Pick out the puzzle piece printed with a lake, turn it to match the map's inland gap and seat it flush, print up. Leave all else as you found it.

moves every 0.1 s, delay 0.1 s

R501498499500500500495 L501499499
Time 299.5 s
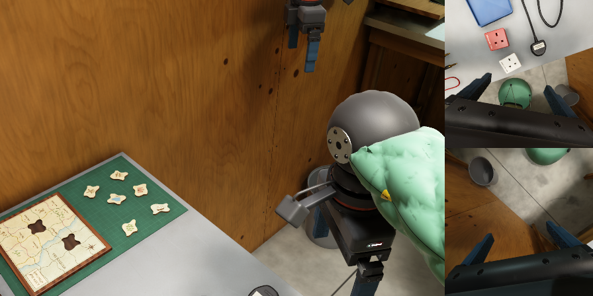C538 R546614481500600500518500402110e625578578 L540619341500600500482500598110e606583234

R496499492500503500500
R489500481500509500487
R479501468500515500500
R470501458500520500492 L501499499
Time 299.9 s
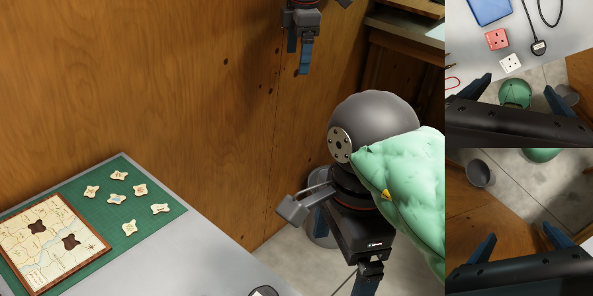C538 R542615476500600500509500400097e621576575 L540619341500600500481500598110e606583234

R464501454500523501500e448468465
R461502454500524501491e448468461
R459502456500525501500e449473458
R457502457500525500492e450478456
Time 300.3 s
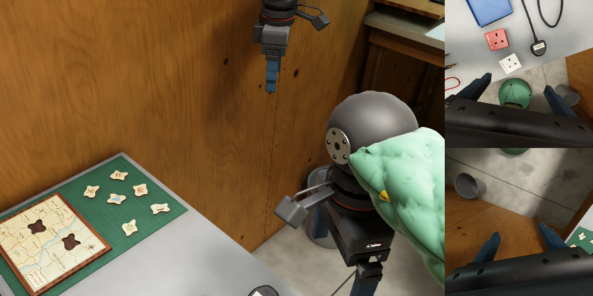C538 R526616457500600500476500403080e602563562 L540620341500600500482500598110e605583234

R456503459500524501500e453482455
R455502460500524501491e455483453 L501498500
R455504462500524501500e457489453
R453504463500525501492e458492450
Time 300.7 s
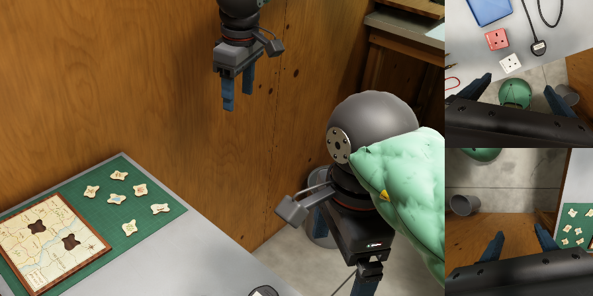C538 R507618439501600501443501418063e583554544 L540620341500600500481500598110e605583234

R453505464499524501500e460496449
R452505464499524501495e462498447
R451507465500524501500e463501445
R452507467500524501500e465503444
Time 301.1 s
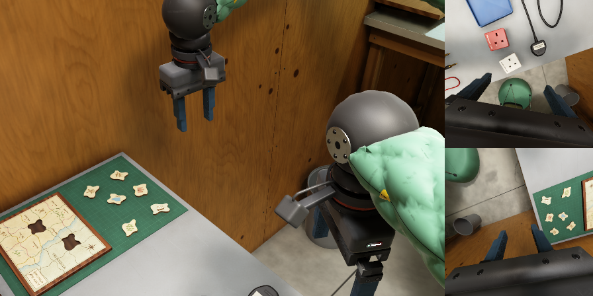C538 R489621425501600500420501440050e568551524 L540620341500600500481500598110e605582234

R452509467500524501500
R451510467500525502500
R452513468500525502500
R453515469500524501500
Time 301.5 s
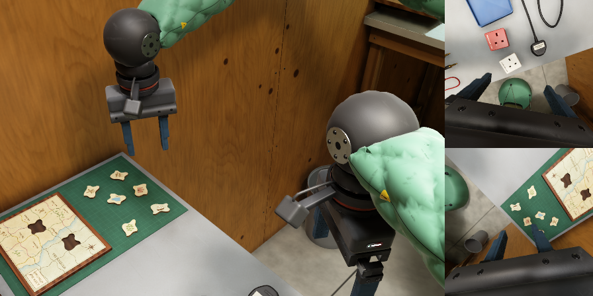C538 R466626409501600500403501476050e556552501 L540620341500600500482500598110e605582234

R456517470500523501500e474522435
R461519472500521501500
R470516479500517501500
R480513486500512501500
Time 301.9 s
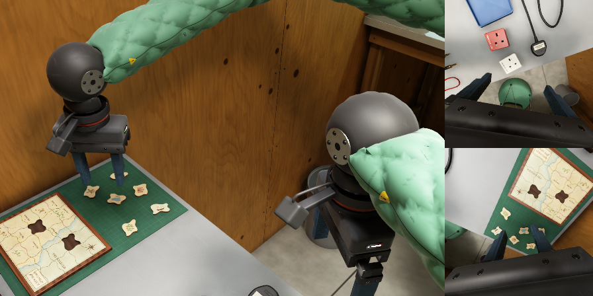C538 R448634396501600500400501508050e547558478 L540620340500600500482500598110e605582234

R489506494500507502500
hold
hold
R501499501
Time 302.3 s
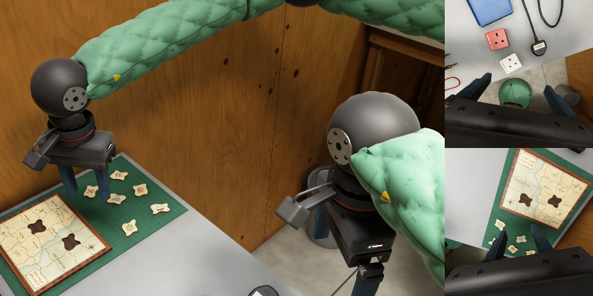C538 R444637393500600500402500517050e544562470 L540620340500600500482500598110e605582234

R501499501500500500500
R502501506
R506504515500500500496
R509510525
